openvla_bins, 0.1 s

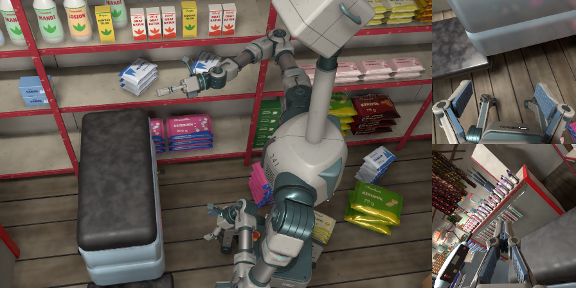R -196 -183 1546, -92 28 -27, -29 -5 96, 0. L -33 330 1744, -67 41 62, 13 -75 65, 96. Base. Camera 2192, 5 -61 -79

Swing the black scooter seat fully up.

125 126 145 121 132 129 0 128 128 128 128 128 128 255 128 128 128
